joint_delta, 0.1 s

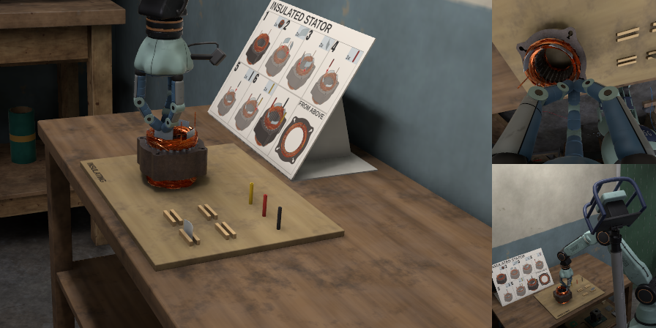R joints -35 30 91 -7 51 161, 427 305 931, 0 0 -100, -53 -85 0, 0, tips 0 -8 147, 7 3 147, -6 4 145. Torso joints 252. Base. Camera 269 -906 1349, 23 90 -37, 97 -22 5

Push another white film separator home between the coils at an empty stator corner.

R501501502500497500500t500508496i495495497m505494496
